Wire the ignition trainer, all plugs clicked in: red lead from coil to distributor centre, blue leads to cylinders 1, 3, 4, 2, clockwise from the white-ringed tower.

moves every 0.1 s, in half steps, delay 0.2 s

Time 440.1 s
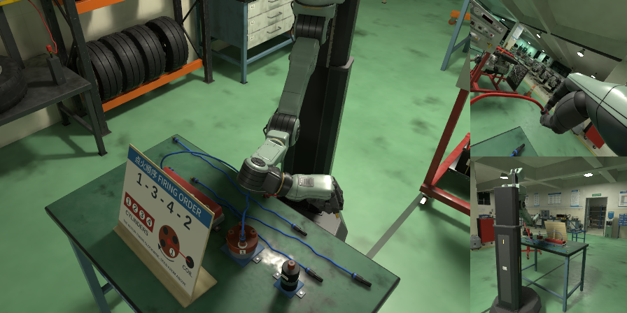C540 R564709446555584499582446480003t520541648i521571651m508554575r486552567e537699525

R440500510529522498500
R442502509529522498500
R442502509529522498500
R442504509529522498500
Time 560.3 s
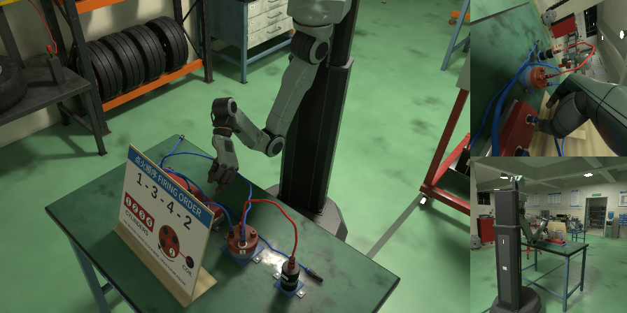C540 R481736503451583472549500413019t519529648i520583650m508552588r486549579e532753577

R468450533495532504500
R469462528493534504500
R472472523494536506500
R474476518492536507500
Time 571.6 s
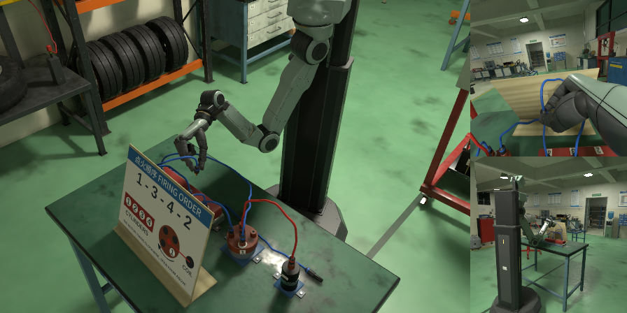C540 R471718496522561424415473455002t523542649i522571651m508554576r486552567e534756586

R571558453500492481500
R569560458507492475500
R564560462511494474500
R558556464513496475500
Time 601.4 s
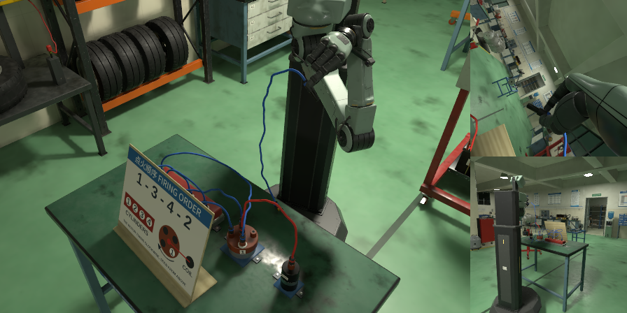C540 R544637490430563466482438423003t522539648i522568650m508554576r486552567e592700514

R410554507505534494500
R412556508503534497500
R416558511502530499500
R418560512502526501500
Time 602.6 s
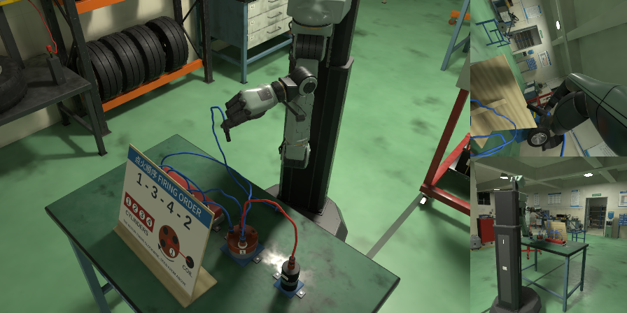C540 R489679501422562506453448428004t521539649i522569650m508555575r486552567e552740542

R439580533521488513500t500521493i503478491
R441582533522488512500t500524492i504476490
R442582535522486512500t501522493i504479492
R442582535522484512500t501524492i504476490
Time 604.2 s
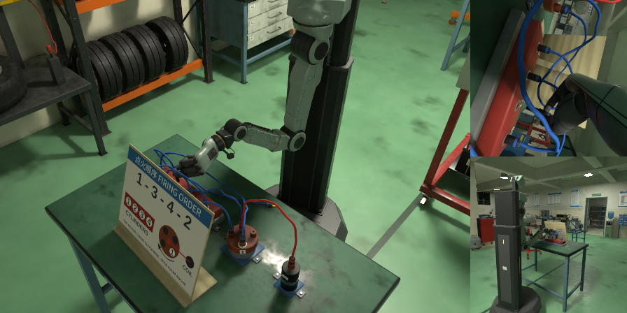C540 R446745523406535498500493400003t520538649i522568650m508554576r486552567e559763599

Rt502518495i503483494
Rt501516496i502484495
hold
Rm500500501
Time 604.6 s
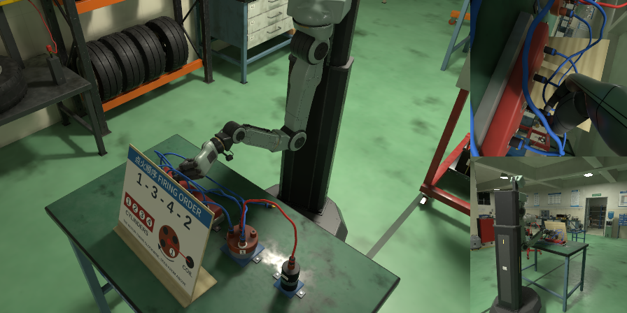C540 R446746523406535497501493400004t520539649i522569651m508555575r486552567e559763599

hold
hold
Rt501517495i503483494
hold
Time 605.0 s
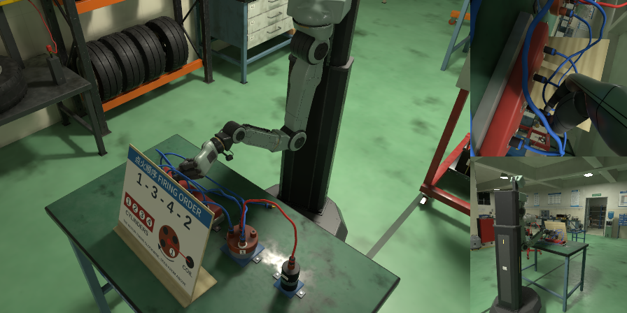C540 R446746523406535497501493400004t519538649i521568651m508555576r486552567e559763599

hold
hold
hold
hold
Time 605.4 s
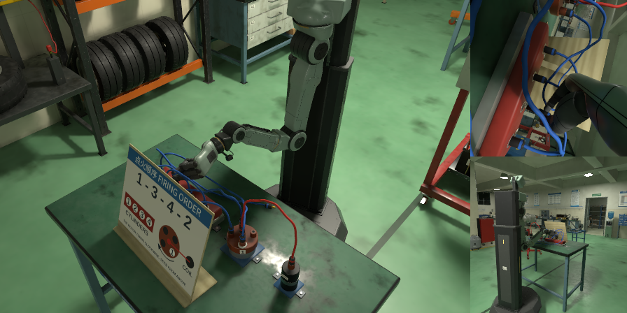C540 R446746523406535497501493400004t519539649i522568651m508555576r486552567e559763599

hold
hold
hold
hold
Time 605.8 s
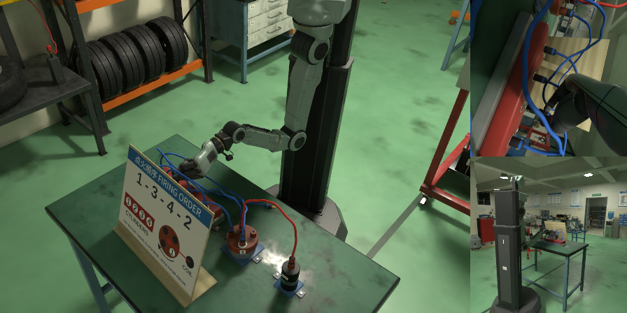C540 R446746523406535497501493400004t519539649i522568651m508555576r486552567e559763599

hold
hold
hold
hold
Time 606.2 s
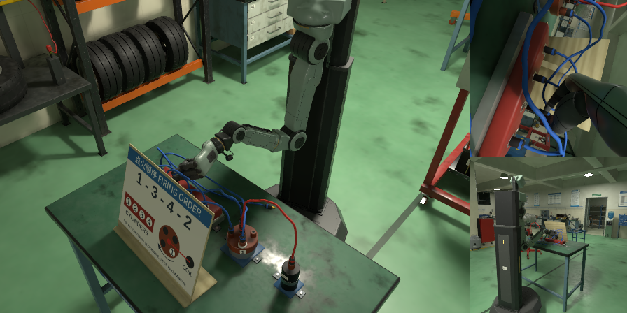C540 R446746523406535497501493400004t519539649i522568651m508555576r486552567e559763599

hold
hold
hold
hold
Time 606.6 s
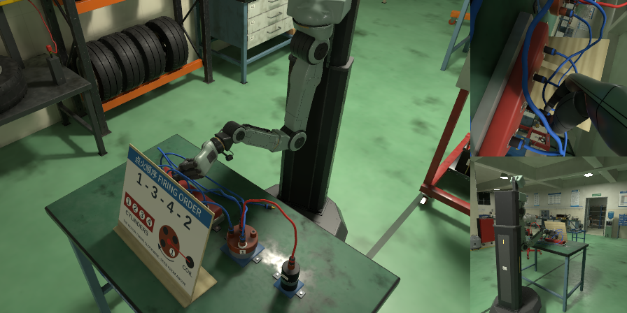C540 R446746523406535497501493400004t519539649i522568651m508555576r486552567e559763599

hold
hold
hold
hold
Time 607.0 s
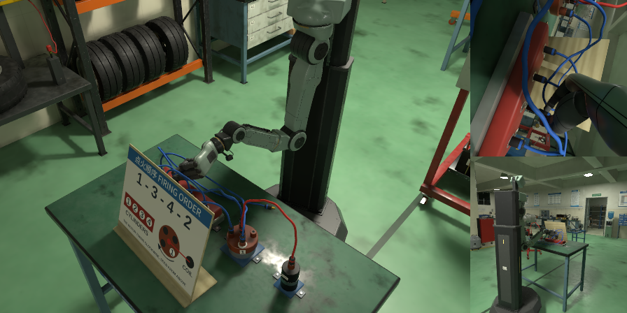C540 R446746523406535497501493400004t519539649i522568651m508555576r486552567e559763599

hold
hold
hold
hold
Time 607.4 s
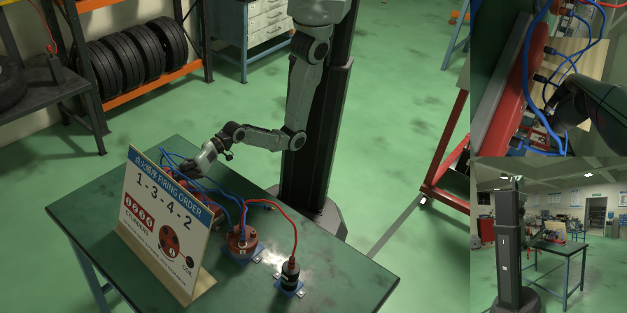C540 R446746523406535497501493400004t519539649i522568651m508555576r486552567e559763599

hold
hold
hold
hold
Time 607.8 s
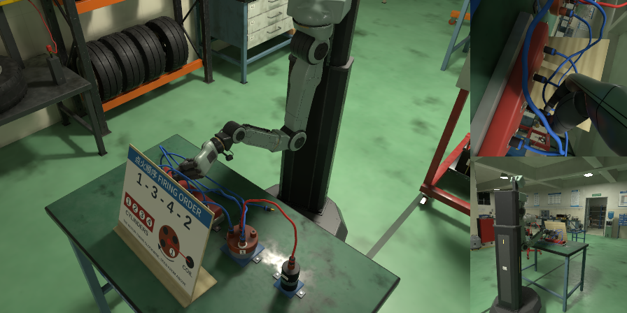C540 R446746523406535497501493400004t519539649i522568651m508555576r486552567e559763599

hold
hold
hold
hold
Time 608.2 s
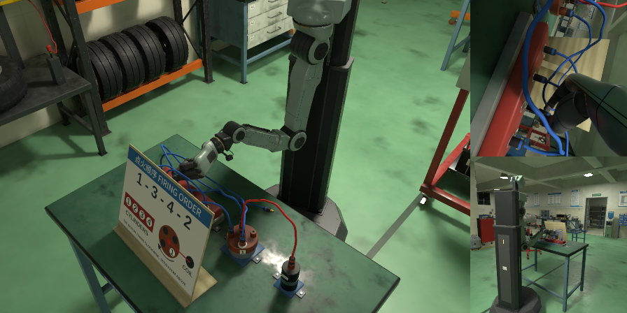C540 R446746523406535497501493400004t519539649i522568651m508555576r486552567e559763599

hold
hold
hold
hold
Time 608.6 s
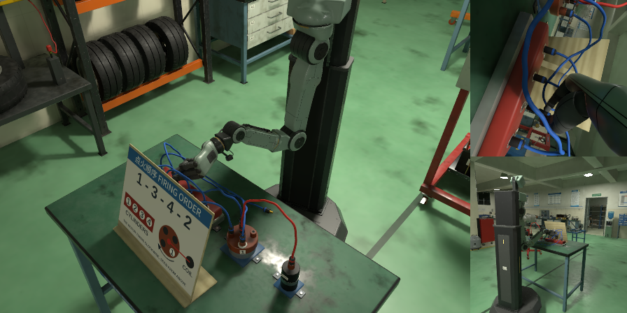C540 R446746523406535497501493400004t519539649i522568651m508555576r486552567e559763599

hold
R502502499503500503500
R504506499506500506500
R504510499509500510500
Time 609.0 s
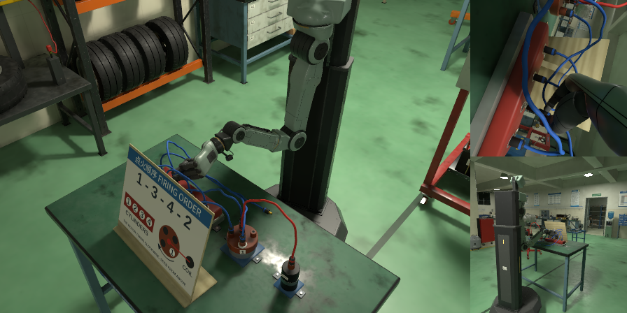C540 R446746523406534497501494400004t519539649i522568651m508555576r486552567e560764599

R504510499507500508500
R502510499
R500508500
R501508502
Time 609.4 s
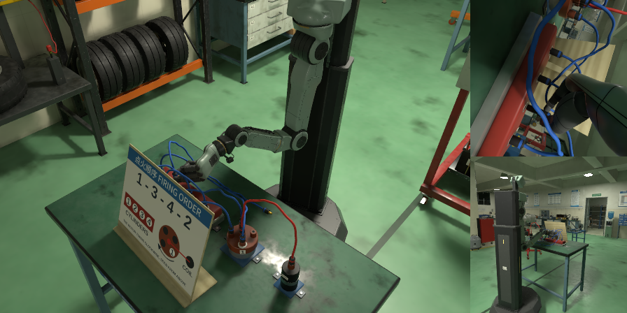C540 R446748522404529499501498400004t519539649i522568651m508555576r486552567e561764601

R500508500
R500508500t502518495i503482494
R500512500t503521493i504479492
R498514501t503525492i504475490
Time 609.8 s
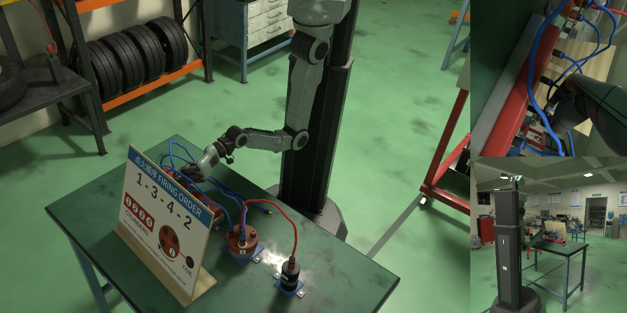C540 R446749522404529499501498400003t519539649i522569651m508555576r486552567e562764601

R498510501t502527490i504472488
R501510502t502530489i501469486
R501514502t503532487i498468484
R499512502
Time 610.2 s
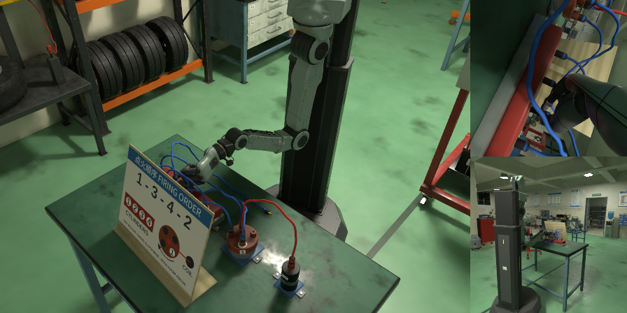C540 R447751522404529498501498400001t518541649i525568651m508555576r486552567e563764602

R498514501i505467484
R498516501
hold
hold
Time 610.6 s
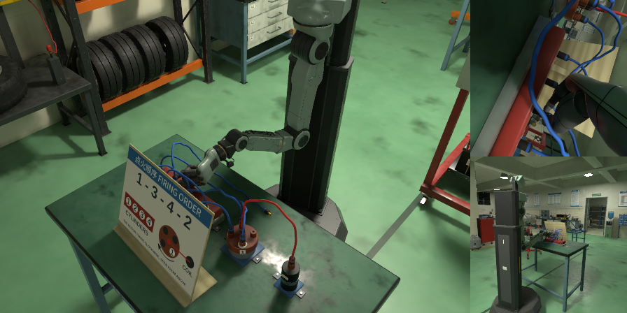C540 R447753522404528498501497400001t515541648i522568651m508555576r486552567e563764602

hold
hold
hold
hold
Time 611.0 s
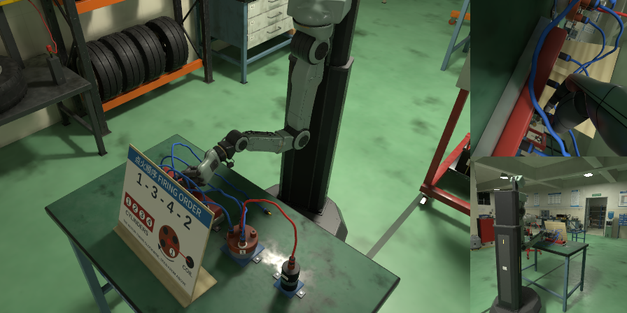C540 R447754522404529498501498400001t515541649i522568651m508555576r486552567e564764602

R498502501
Rt507531488i506468485
R498500501t506523492i504477490m500500502r500498503
Rt505507498i501495497m500498508r500498506
Rt504496500i498508499m499499510r500497510
Rt503494500i497509499r500500508
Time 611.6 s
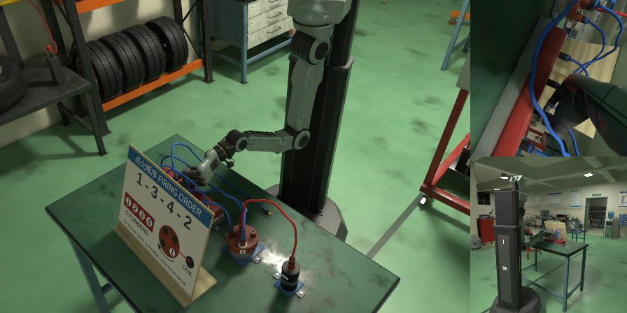C540 R447753522404529498501498400001t517541649i524568651m509554579r487550570e563764602

Rt503494500i498509500m500500506r500499506
Ri499505500m500499504r500499503
Ri499502500m500500502
R499500498501500498500t500499500m500500501
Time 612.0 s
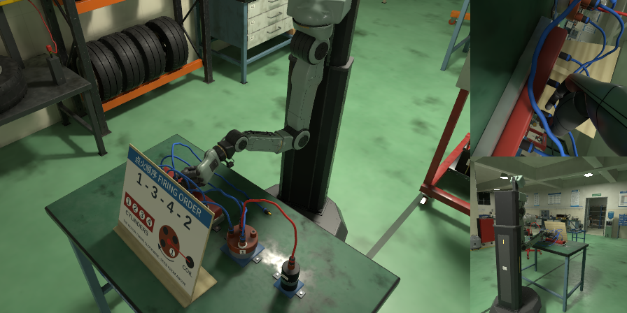C540 R446754523404529499501498400011t520534649i521577650m508553589r487549579e563764602

R498498499502500485500
R494494500501500470500
R490490501500500466500t500501500i500499500
R490488501500500465500
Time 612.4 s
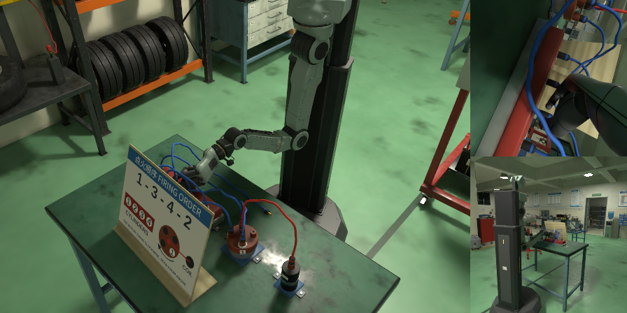C540 R446754523408540499501499400012t520534649i521577650m508553590r487548579e559763599

R488490502502500464500t499501500
R488490502502500464500t499501500
R490492501502500464500
R491492499501500462500t500501500
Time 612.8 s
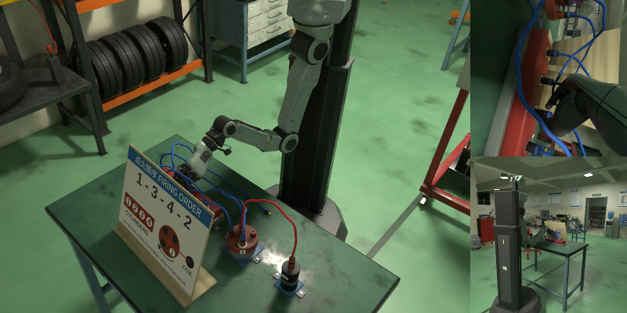C540 R444753523422562499501499400011t520535649i521577650m508553590r487548579e546761592

R492494500501500462500
R494494500500498466500t501506499i501495499m500500499r500500499
R496496499500500479500t500501500i500500501m500499500r500500501
Rt500502500i500499500r500500501
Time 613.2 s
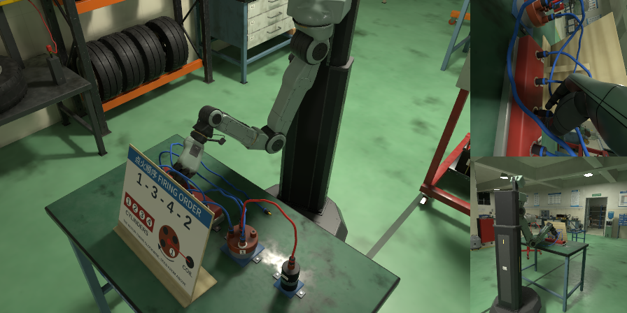C540 R444752523441581499501500400008t520536648i521575650m508553589r487548579e533756586

Rt500509498i501493498m500500498r500500498
Rt501516495i502485495m500499496r500500496
R498500501t502524492i503479492
Rt503528489i505475489m500500496r500500496
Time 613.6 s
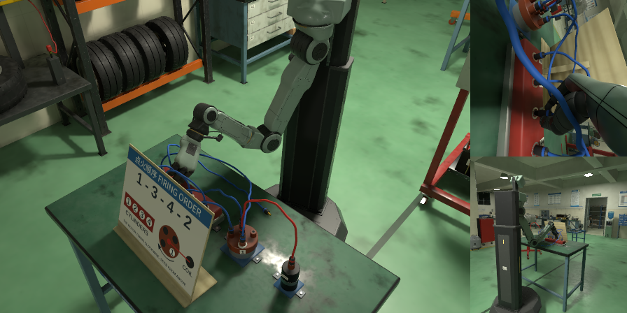C540 R444752523444583500501500400003t520539648i521571649m508552587r487548577e531755586

R500502500m500500496
R500506500m500500496r500500497
R499512502i496478490m500500496r500501497
R497516503t504527490i494481492m500500496r500501497
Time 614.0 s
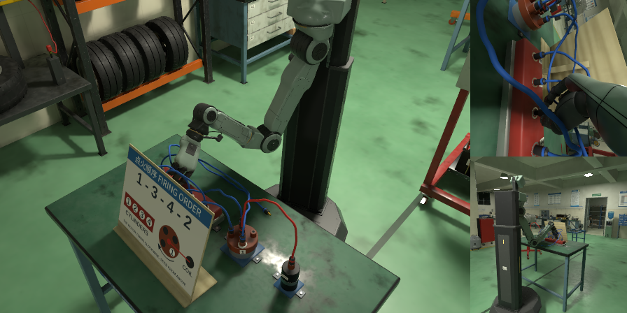C540 R444752523444583499501500400000t518541647i532566647m508552582r487549573e531755586

R497522503
R493526504502500499500t507527490i497480491m500501497r500501497
R489530503
R489534503t509528490i500478491r500501498
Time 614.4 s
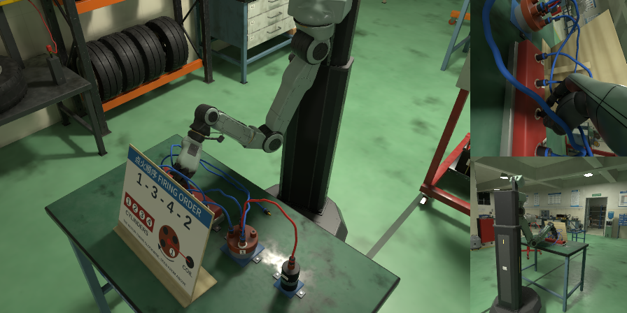C540 R445753523443582498501499400000t513542647i526566648m508552578r487550570e533756587

R490538503i497479491m500501499r500501498
R486532502
R480528504t510527490i503478491m500501499
R481528506
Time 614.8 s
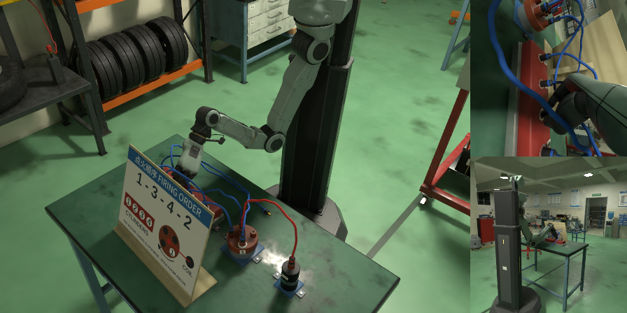C540 R446756523443582498502499400000t512543647i523565648m508553576r486551567e534756588

R480528504
hold
Rt509529489
hold
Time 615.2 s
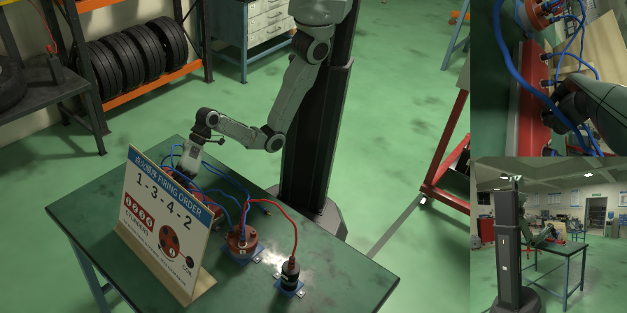C540 R446757524443582498502499400000t513543647i525564648m508554576r486551567e535757588

hold
hold
R490512503
R498502501t509528490i502479490
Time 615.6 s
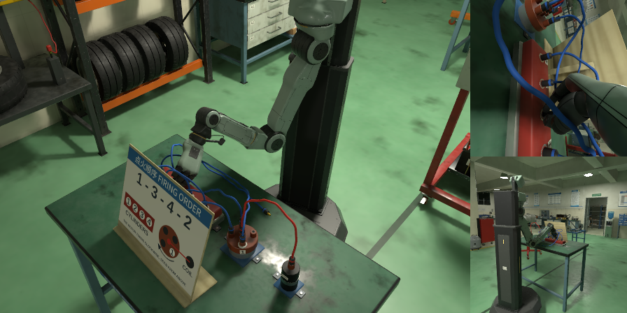C540 R446757524443582498502499400000t513543647i525564648m508554576r486551567e535757588

R498500499t508519494i501485493m500499503r500499503
Rt504502499i499501499m500499507r500498506
Rt500488502i498512502m500497510r500496509
Rt498486502i497515503m500500511r500497508
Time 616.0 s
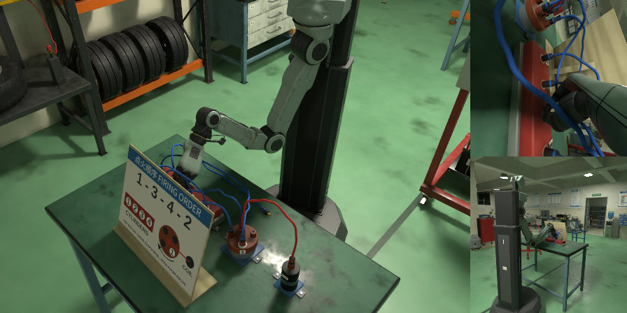C540 R447757524444583500501500400000t521548647i524563647m508553579r487550570e535757588

Rt498486502i496514503r500500507
Rt500495501i498507501m500500503r500501506
Ri499501500m500500501r500502505
Rt500502500i500498500
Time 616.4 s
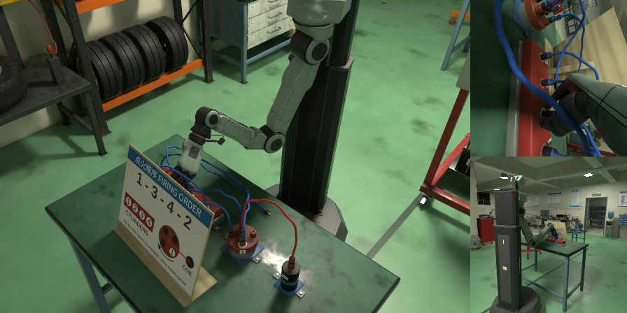C540 R446756524444583500501500400013t519534649i520579651m508552590r487548579e535757588

R497494497
R493486496t500503500i500497500r499500500
R491482497i500496499r500500499
R491484499t501507498i501492498m500500498r500500497
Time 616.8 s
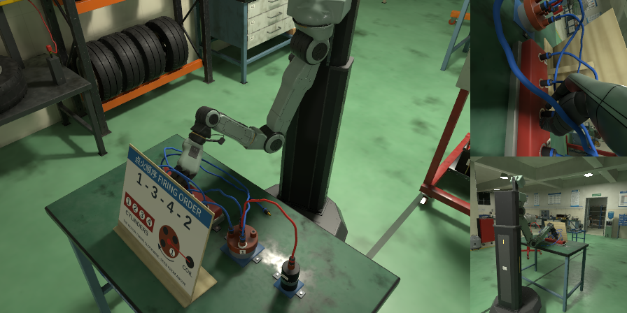C540 R445755523444583499501500400010t519536649i520577651m508552590r486549581e534756587

Rt500501500i500498500m499500500r500500499
hold
R499498498t500501500i500499500
Rt501511497i502490497m500500498r500500498
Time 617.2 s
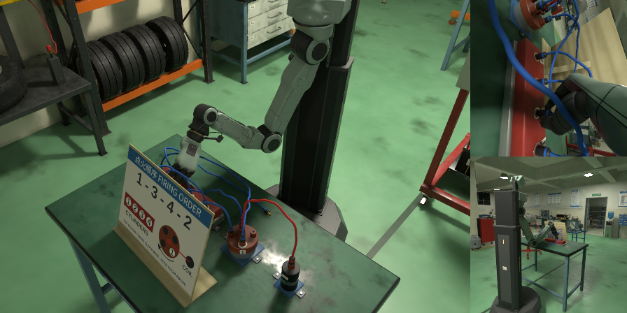C540 R444753523444583500501500400006t520538649i521574650m508552589r486549580e532755586

R500500500t502521493i504480493m501500496r500500496
Rt503530489i505473489
Rm500500496r500500497
Rt503529489i504474489m500500496r500500497
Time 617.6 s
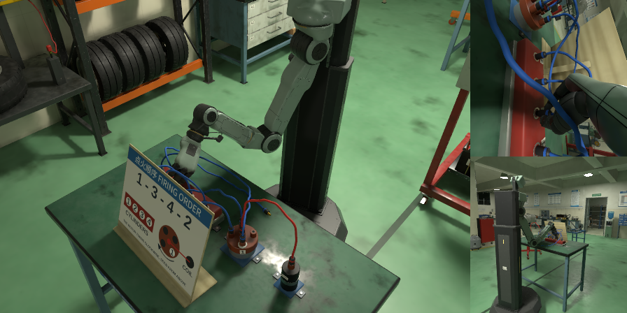C540 R444753523444583500501500400002t520540648i522571649m508552586r486549576e532755586

R500504500i505473488m500500496r500500497
R500508500t503529489m500500496r500501497
R501516502m500500496r500501497
R499522502
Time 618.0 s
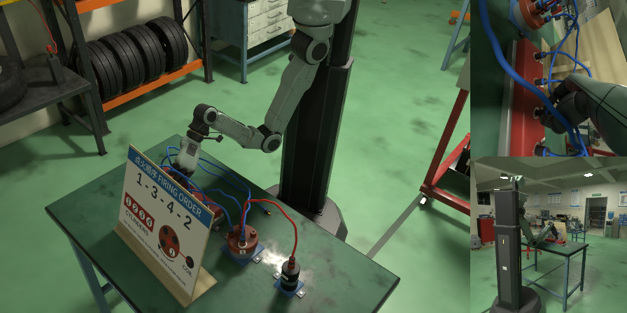C540 R444753523443582499501500400001t520541648i523571650m508552581r486549573e532755586

R497528505i504472488m500500497r500501497
R497532505
R497532505m500501498r500501497
R495530506
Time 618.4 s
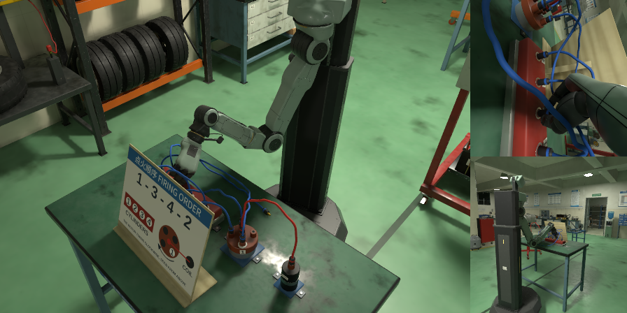C540 R444755523443582499501499400001t518541648i521571650m508552577r486551569e533756587

R495534506
R495538506
R494538506
hold
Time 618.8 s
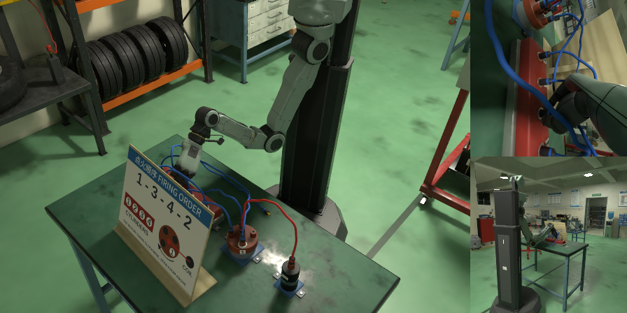C540 R445756523442582498501499400001t516542648i521571650m508553576r486551567e534756588

R493536504
hold
hold
R493526504
R495516504
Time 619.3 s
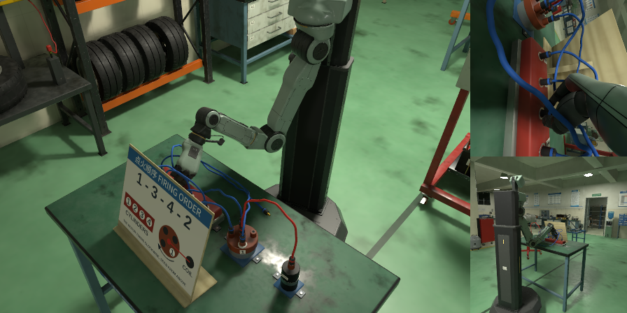C540 R445756524442582498501498400001t515542648i521571650m508553576r486551567e535757588

R496508501
R498498501
R498492501
R498488501
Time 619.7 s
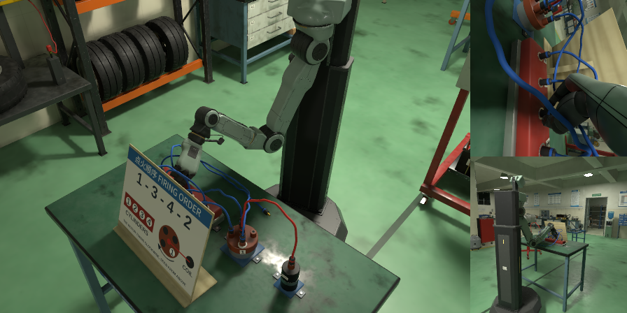C540 R445756523444583499501500400001t517542648i521571650m508553576r486551567e534756587

Rt505529489m500501499r500501500
R501490502
hold
hold
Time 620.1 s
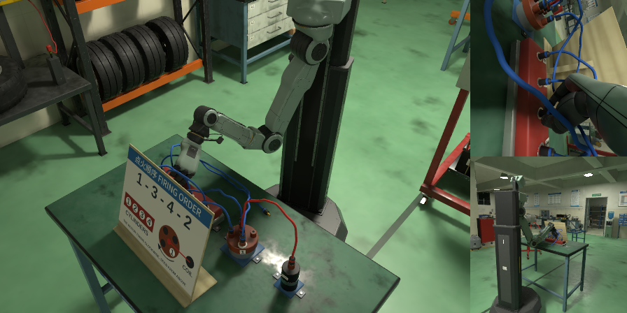C540 R444755523444583500501500400002t518542648i522571650m508554576r486552567e533756587

R501504502
R502516501
R502522501
R500522500t506529489
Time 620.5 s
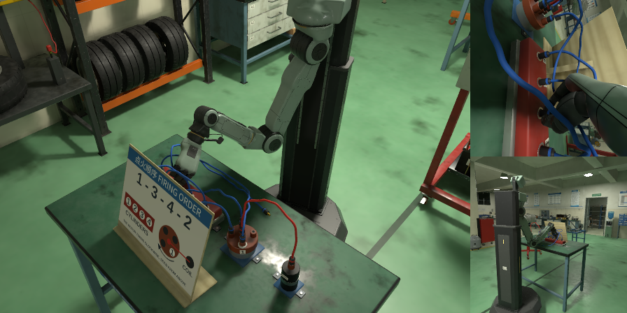C540 R445756523443582499501500400001t517542648i521571650m508554575r486552567e534756587

R498516501t506521493i504478492m500500502r500498503
R498508501t505508498i502491497m500498508r500497508
R498504501t504495501i500504500m500497510r500499508
R498500501t503498501i499502500m500499510r500498509
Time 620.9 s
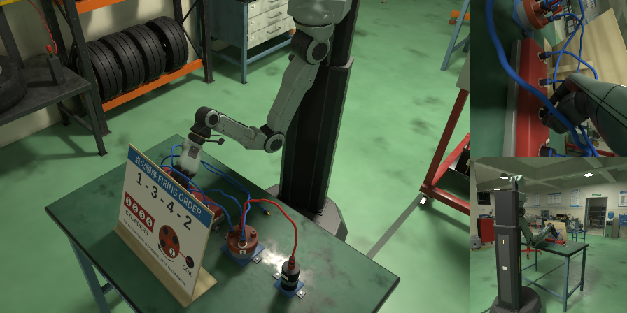C540 R445756523443582499501500400002t516542648i522572650m508553578r486550571e534756587

R504488501t503494500i498505500r500499508
R513474502t501492500i498507500m500500503r500499507
R523460501i499507500m499500502
R532450501r500500499
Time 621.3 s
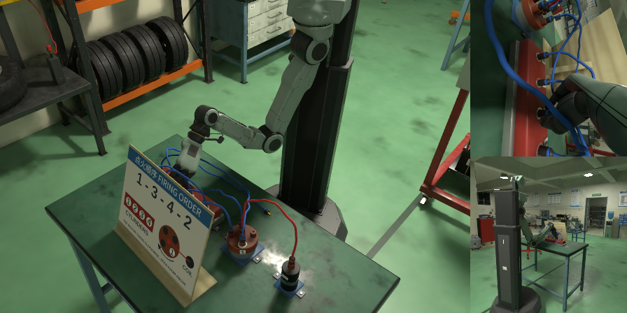C540 R446753524444583499501500400010t520535649i521577650m508552588r486548582e533756587

R540444500i500501500r500500497
R542448500
R527470500
hold
